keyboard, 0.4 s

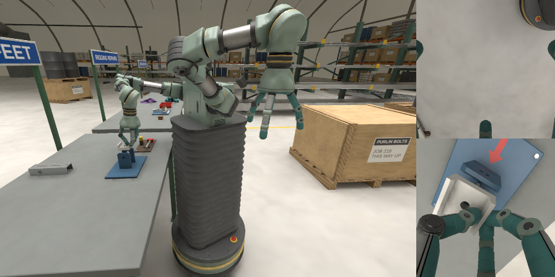R -390 378 891, -12 99 -1, 99 12 8, 2, tips 0 -14 146, 6 4 146, -5 4 146. L 175 158 507, 0 100 0, -52 0 85, 142, tips 0 82 147, 71 -41 147, -71 -41 147. Base. Camera 516, 0 37 93, 100 -1 0

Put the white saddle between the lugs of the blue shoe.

R> f20 s2 e1 z11
